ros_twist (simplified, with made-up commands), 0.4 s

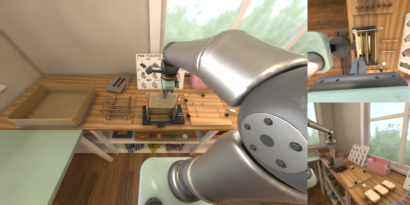R 387 93 1083, 0 7 -100, 100 3 0, 2. Base. Camera 9 150 1481, 64 0 -77, 0 -100 0

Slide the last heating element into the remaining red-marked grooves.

twist: {linear: {x: 0.000, y: 0.013, z: -0.034}, angular: {x: -0.13, y: 0.00, z: 0.00}}
gripper: {position: 0.000}
cmd_vel: {linear: {x: 0.000, y: 0.000}, angular: {z: 0.000}}
